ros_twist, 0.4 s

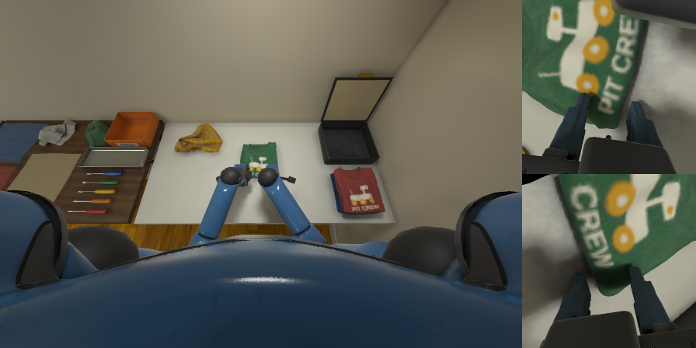R 481 -65 35, 50 -18 -85, 86 0 50, 45. L 481 71 34, 49 -17 -85, -87 0 -50, 43. Base. Head 0 63. Camera 93 0 796, 46 0 -89, 0 -100 0

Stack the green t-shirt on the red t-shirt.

right_twist: {linear: {x: 0.004, y: 0.000, z: -0.019}, angular: {x: 0.00, y: 0.00, z: 0.00}}
right_gripper: {position: 0.038}
left_twist: {linear: {x: 0.005, y: 0.000, z: -0.018}, angular: {x: 0.00, y: 0.00, z: 0.00}}
left_gripper: {position: 0.038}
cmd_vel: {linear: {x: 0.000, y: 0.000}, angular: {z: 0.000}}
head: {pan: 0.00, tilt: 0.00}
